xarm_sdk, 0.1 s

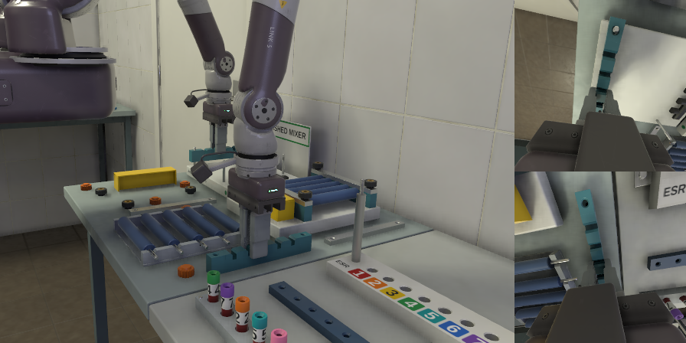R 316 -263 29, 0 0 -100, 2 -100 0, 17. L 506 252 72, 0 1 -100, 1 -100 -1, 17. Base. Camera -50 -867 339, 50 83 -25, 86 -51 3
right.set_servo_cartesian([315.9, -262.9, 28.6, -179.9, -0.3, 1.0])
right.set_gripper_position(158)
left.set_servo_cartesian([506.2, 252.2, 72.2, -179.5, 0.1, 0.6])
left.set_gripper_position(158)
base.move(0.0, 0.0, 0.0)

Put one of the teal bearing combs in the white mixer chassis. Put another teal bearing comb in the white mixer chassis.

right.set_servo_cartesian([316.0, -263.1, 28.5, -179.9, -0.3, 1.0])
right.set_gripper_position(3)
left.set_servo_cartesian([506.3, 252.1, 67.3, -179.6, 0.1, 0.6])
left.set_gripper_position(0)
base.move(-0.2, 0.1, 0.0)
